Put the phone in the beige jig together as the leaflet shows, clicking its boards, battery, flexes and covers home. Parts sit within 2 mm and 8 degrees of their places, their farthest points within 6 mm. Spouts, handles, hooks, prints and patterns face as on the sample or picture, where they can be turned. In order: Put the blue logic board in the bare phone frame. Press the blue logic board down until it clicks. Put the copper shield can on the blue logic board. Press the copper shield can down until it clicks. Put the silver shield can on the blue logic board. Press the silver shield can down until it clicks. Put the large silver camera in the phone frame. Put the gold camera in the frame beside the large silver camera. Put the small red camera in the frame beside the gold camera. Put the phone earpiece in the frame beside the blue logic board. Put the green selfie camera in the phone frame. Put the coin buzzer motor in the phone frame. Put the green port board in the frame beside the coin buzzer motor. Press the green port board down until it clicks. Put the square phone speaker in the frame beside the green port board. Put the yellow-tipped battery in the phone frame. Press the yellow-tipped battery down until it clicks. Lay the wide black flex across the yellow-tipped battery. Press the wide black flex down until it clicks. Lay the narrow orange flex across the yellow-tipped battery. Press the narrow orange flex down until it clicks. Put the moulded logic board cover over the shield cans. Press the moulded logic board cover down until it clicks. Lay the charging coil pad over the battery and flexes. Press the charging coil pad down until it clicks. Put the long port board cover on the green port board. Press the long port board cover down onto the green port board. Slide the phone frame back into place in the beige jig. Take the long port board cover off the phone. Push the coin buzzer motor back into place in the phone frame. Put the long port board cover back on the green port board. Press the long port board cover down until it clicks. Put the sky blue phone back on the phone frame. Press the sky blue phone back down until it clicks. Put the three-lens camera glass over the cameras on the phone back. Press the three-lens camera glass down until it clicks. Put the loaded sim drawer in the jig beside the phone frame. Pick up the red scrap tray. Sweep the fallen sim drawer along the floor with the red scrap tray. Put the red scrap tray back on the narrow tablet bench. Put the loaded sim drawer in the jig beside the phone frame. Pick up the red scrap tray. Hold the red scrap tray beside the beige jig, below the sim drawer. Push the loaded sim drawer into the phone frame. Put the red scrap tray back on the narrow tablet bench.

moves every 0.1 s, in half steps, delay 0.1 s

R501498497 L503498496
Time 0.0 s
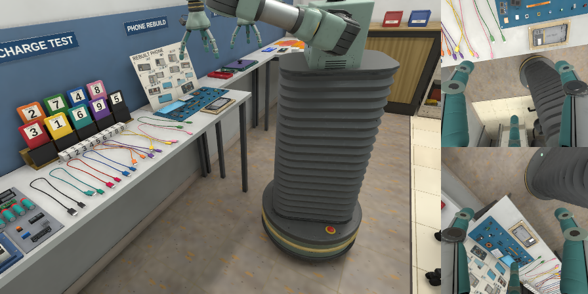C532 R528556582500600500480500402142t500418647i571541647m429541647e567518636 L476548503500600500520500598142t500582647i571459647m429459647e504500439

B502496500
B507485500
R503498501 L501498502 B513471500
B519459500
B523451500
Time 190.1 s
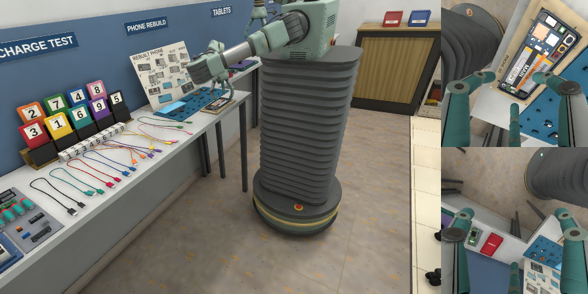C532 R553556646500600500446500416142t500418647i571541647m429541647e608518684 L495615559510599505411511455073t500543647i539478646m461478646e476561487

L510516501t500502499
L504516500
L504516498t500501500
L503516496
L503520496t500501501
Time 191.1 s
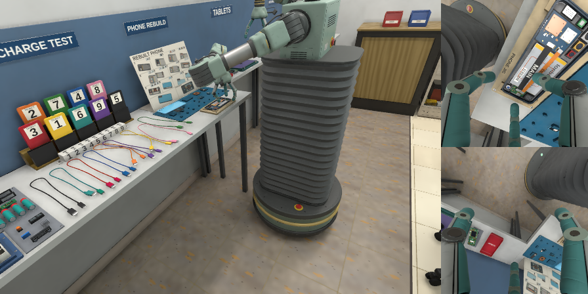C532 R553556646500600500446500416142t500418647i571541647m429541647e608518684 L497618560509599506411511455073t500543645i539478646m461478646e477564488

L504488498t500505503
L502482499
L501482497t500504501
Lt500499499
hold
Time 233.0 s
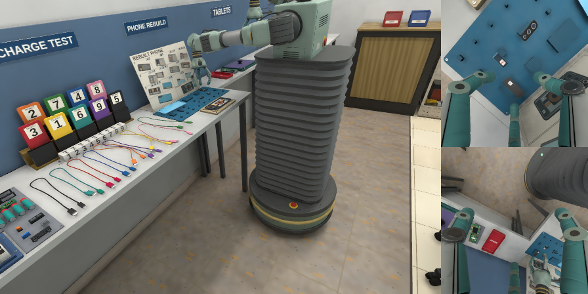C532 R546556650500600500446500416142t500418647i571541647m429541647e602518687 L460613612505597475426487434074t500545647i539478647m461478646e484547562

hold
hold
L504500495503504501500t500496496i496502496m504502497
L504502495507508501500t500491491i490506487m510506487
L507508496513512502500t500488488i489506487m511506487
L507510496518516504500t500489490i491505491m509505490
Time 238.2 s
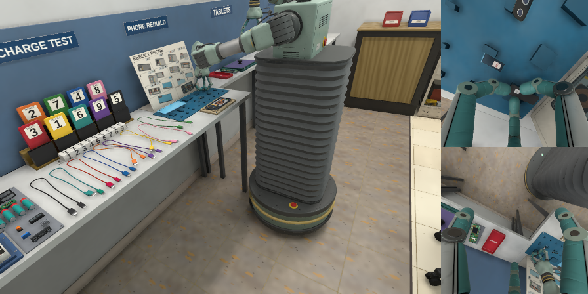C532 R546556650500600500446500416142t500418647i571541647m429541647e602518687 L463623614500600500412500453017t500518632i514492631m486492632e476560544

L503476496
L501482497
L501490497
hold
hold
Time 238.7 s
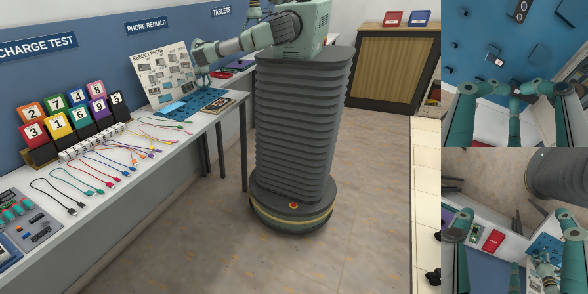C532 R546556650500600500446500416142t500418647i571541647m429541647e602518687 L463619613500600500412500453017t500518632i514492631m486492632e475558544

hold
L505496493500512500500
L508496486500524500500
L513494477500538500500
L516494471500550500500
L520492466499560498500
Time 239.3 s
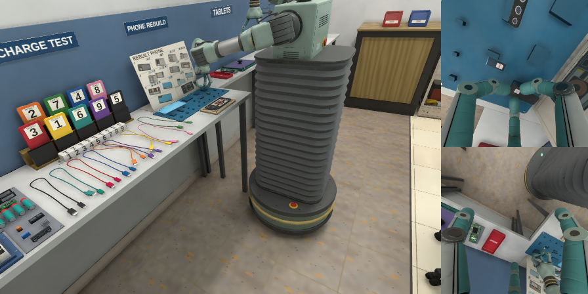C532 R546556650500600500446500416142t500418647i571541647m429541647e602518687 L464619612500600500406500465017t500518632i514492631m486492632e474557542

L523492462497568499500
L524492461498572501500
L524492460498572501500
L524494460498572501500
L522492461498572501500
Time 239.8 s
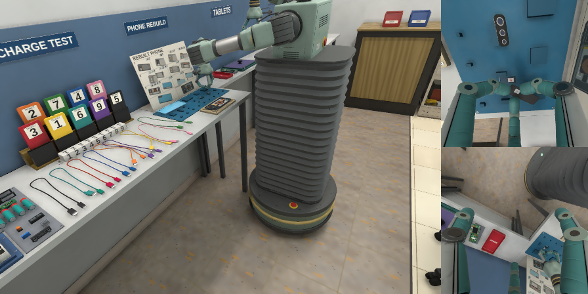C532 R546556650500600500446500416142t500418647i571541647m429541647e602518687 L469618604499600499402499518017t500518632i514492631m486492632e470553534

L524492461497572499500
L524492460497572499500
L524492460500572500500
L522492461500572500500
L524494460500572500500
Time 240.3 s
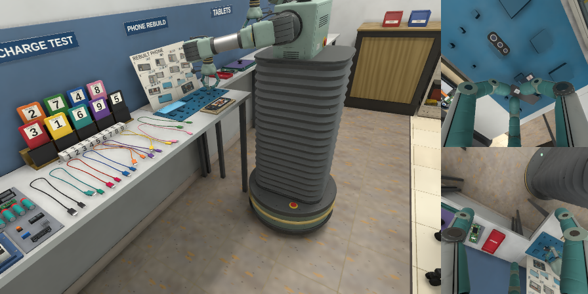C532 R546556650500600500446500416142t500418647i571541647m429541647e602518687 L474617595497600498428499570017t500518632i514492631m486492632e467548526

L524496461498574501500t500498500i498501499m501502499
L524500460499572503500
L524502461501572502500m502503499
L524504460501572502500i498502499e495496466
L524504461500572500500
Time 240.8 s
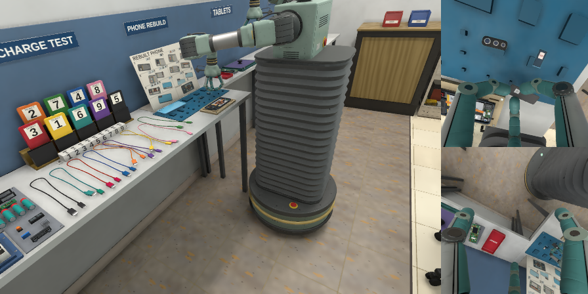C532 R546556650500600500446500416142t500418647i571541647m429541647e602518687 L479616587496600500474499597017t500518632i514492631m486492632e465544519

L524504460500572500500
L522502461501572502500
L522502461501572502500m503501499
L523502462501572502500
L524504461500572500500
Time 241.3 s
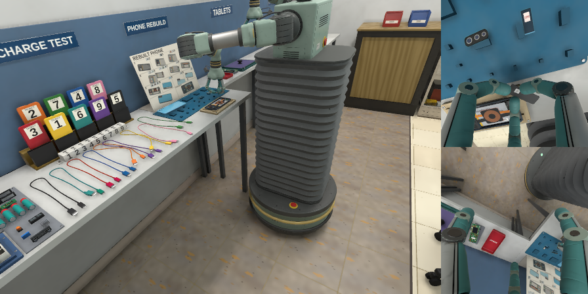C532 R546556650500600500446500416142t500418647i571541647m429541647e602518687 L485618577495600504538498593017t500518632i514492632m486492632e464542511

L524504461500572500500
L521504463503566501500
L519502469503558501500
L513502474501546502500
L511500483500534500500
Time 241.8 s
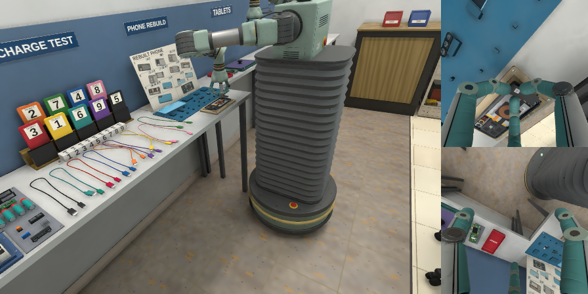C532 R546556650500600500446500416142t500418647i571541647m429541647e602518687 L490619569497600507581498559017t500518632i514492632m486492632e464539504

L506500490500518500500
hold
hold
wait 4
L502504499
L502508499i497501498m502502498
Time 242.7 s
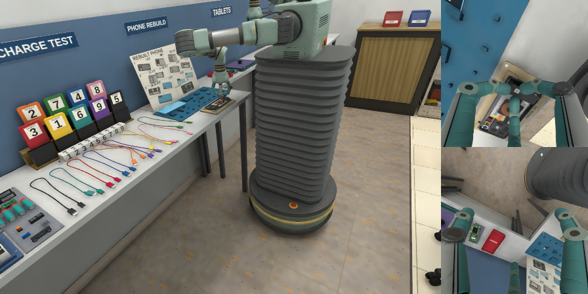C532 R546556650500600500446500416142t500418647i571541647m429541647e602518688 L491620567498600507589498546017t500518632i514492632m486492632e464538503

L502510499
L501508497
hold
hold
hold
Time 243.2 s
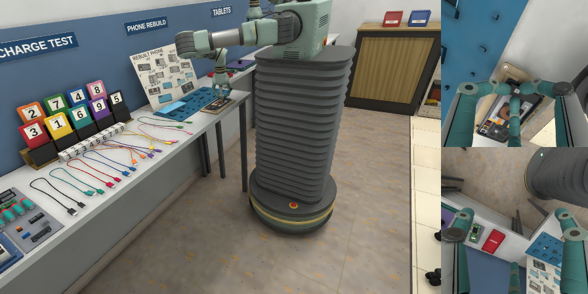C532 R546556650500600500446500416142t500418647i571541647m429541647e602518688 L491622567498600507589498546017t500518632i513492632m486492632e464539503

L502498499500498500500
hold
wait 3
Li499501499m501501499
Lt500502500i502499500m498499500
Lt500505500i506497500m494497500
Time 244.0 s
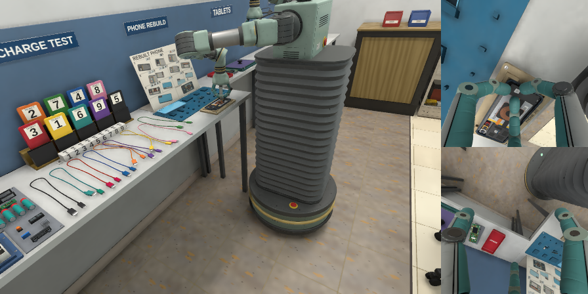C532 R546556650500600500446500416142t500418647i571541647m429541647e602518687 L491622567498600507588498547017t500518632i513492632m486492632e464539503

Lt500507501i508496501m493496501
Lt500505500
hold
hold
hold
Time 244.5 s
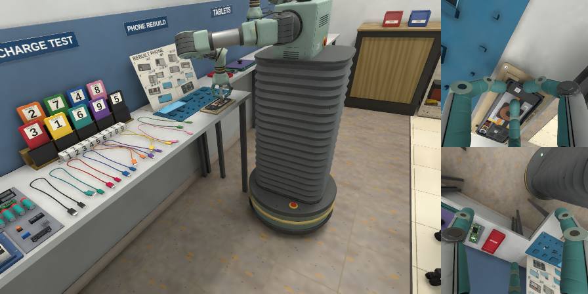C532 R546556650500600500446500416142t500418647i571541647m429541647e602518687 L491622567498600507588498547032t500525632i521488633m479488633e464539503

L502494499497500499500
L502486499495500498500
L502476499492500498500
L502470499490500499500
L502476499492500498500
L502484499
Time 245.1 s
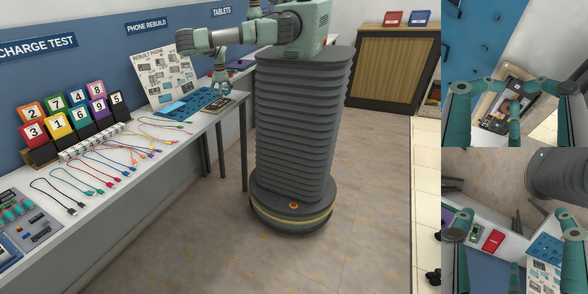C532 R546556650500600500446500416142t500418647i571541647m429541647e602518688 L491619567499600502588499547033t500525632i521488633m479488633e464536506

hold
hold
hold
hold
L495488491498500505500t500508501i507496501m493496501
L488478482496500509500t500511506i514492510m485491510
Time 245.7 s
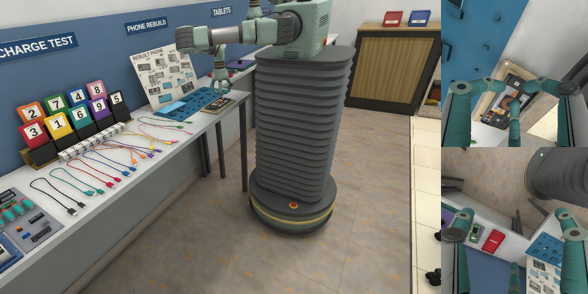C532 R546556650500600500446500416142t500418647i571541647m429541647e602518688 L491617567500600500588500547033t500525632i521488633m479488633e464535507

L476480470492500514500t500518514i517490514m483490514
L472490461491500516500i512493511
L475504466493500516500
L482514476495500512500
L491518487
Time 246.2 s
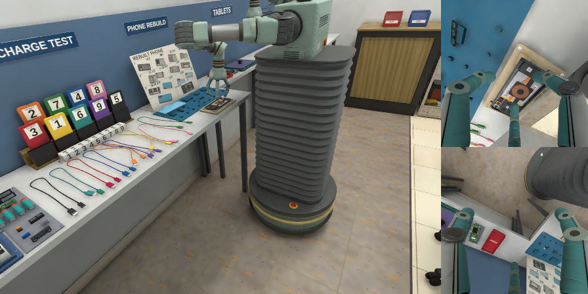C532 R546556650500600500446500416142t500418647i571541647m429541647e602518687 L486615561490599495588511547073t500544647i539478646m461478646e464530505

L499518494t500501500
L504518498t500501500
L503524496
L502528495t500504501
L499532494t500506502
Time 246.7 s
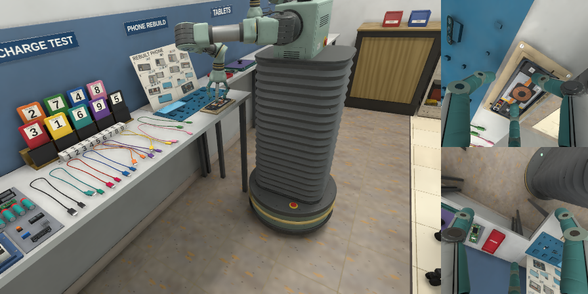C532 R547556650500600500446500416142t500418647i571541647m429541647e602518688 L485618560488599495588512546071t500540645i539478646m461478647e464532504

L498532492t500508503
L496528493t500510504
L495516491t500512504
L493502492t500513504
L494490494t500514504
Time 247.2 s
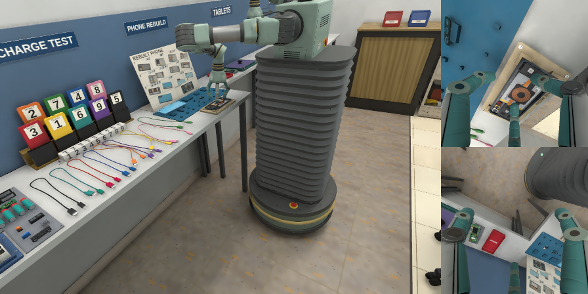C532 R547556650500600500446500416142t500418647i571541647m429541647e602518687 L485618560490599496588510546071t500540645i539478646m461478647e464533503

L498482496t500512503
L504484498t500510502
Lt500501500
Lt500494498
L502496499t500492498
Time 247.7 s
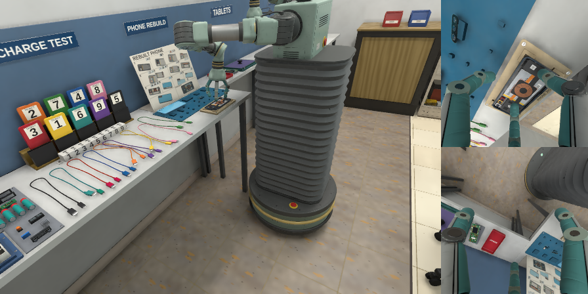C532 R546556650500600500446500416142t500418647i571541647m429541647e602518687 L485615559488599494588514546079t500552648i539478646m461478647e464530504

hold
hold
hold
L502504499
L502510499
L503516496
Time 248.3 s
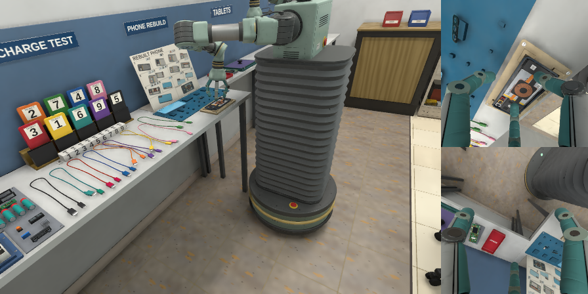C532 R546556650500600500446500416142t500418647i571541647m429541647e602518687 L484615560487599494587514546074t500545647i539478646m461478647e464530505

L503518496
L503518496
L502524495
L499528494
L498532492t500504502
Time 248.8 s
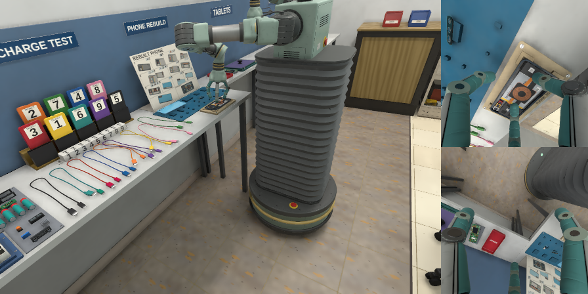C532 R547556650500600500446500416142t500418647i571541647m429541647e602518688 L485617560489599495588512546072t500542645i539478646m461478647e464532504

Lt500506503
L495530491t500507504
Lt500509504
Lt500510504
Lt500511504
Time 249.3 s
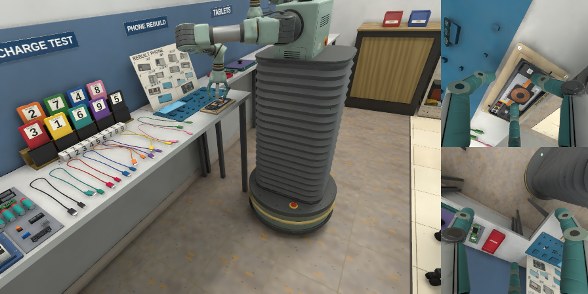C532 R547556650500600500446500416142t500418647i571541647m429541647e602518687 L486618560491600497588510546070t500540644i539478646m461478647e464533503

Lt500512504
Lt500513504
Lt500514504
L497534490t500515504
L498536492t500515504
L498538492t500516504
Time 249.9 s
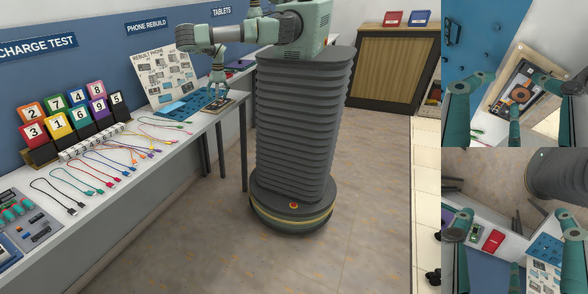C532 R547556650500600500446500416142t500418647i571541647m429541647e602518687 L486618560491600497588509546071t500541645i539478646m461478647e464533502

L497540490t500517504
L497540490t500519504
Lt500520504
hold
hold
L495524491t500521503
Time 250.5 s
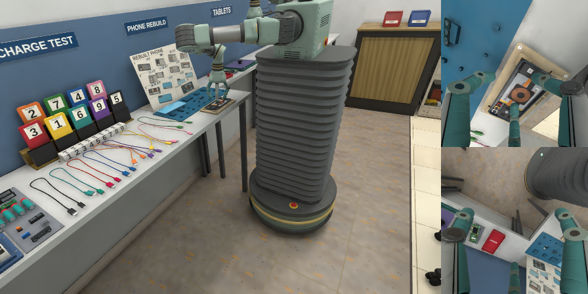C532 R547556650500600500446500416142t500418647i571541647m429541647e602518687 L486618560492600498588508546071t500541646i539478646m461478647e464533502

L496510493
L497494495
L501484497
L504484498t500511500
Lt500502499
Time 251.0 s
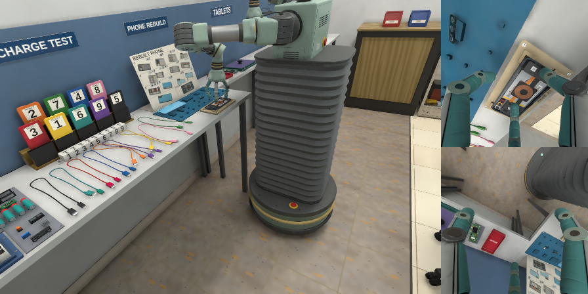C532 R546556650500600500446500416142t500418647i571541647m429541647e602518687 L484616560490599495588512547083t500558649i539478646m461478647e464531503

Lt500490499
Lt500486499
Lt500488499
Lt500494499
hold
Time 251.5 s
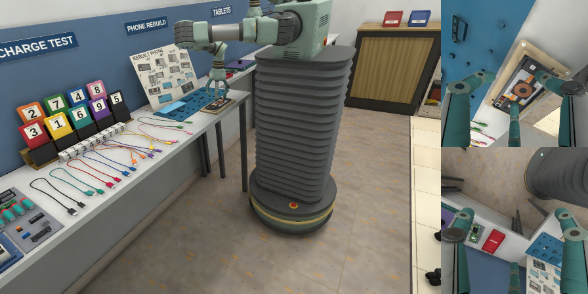C532 R546556650500600500446500416142t500418647i571541647m429541647e602518688 L485615560488599494588514546075t500547647i539478646m461478647e464530505

L501492497
L503482496
L502480499
L502486499
hold
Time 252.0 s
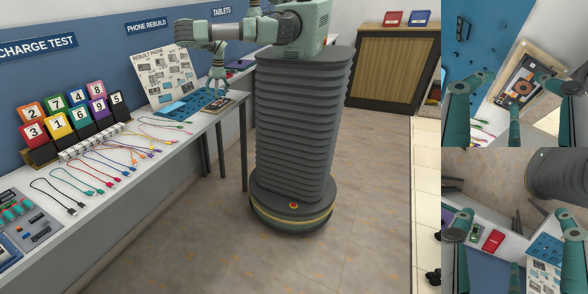C532 R546556650500600500446500416142t500418647i571541647m429541647e602518687 L485613560487599494587514546074t500545647i539478646m461478647e464529504

hold
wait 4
L499498498494500510500t500508500i507496500m493496500
L496500497491500516500t500513500i511493500m489493500
L496506497490500519500m490494500
L497512499493500513500
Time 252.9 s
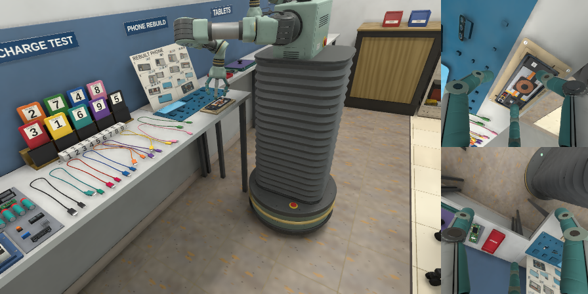C532 R546556650500600500446500416142t500418647i571541647m429541647e602518687 L484613559483598491587520546087t500552647i544475647m456474647e464527508

L499514498
L501510497
hold
hold
hold
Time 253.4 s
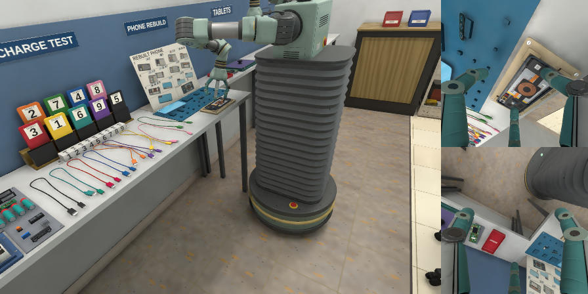C532 R546556650500600500446500416142t500418647i571541647m429541647e602518688 L483615559477597488585525545099t500558647i550471646m450471647e464528512

L500502496
L498502492
L497502490
L497500490
L497500490t500499500
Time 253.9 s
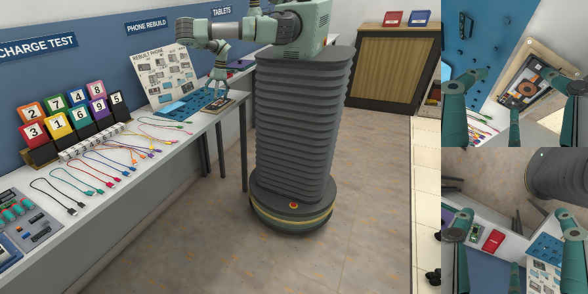C532 R546556650500600500446500416142t500418647i571541647m429541647e602518688 L483615559478597489585525545100t500559647i550471646m450471647e464528511

L496500489
L496502489
L496502489t500498500
L495502491t500497500
L494500489
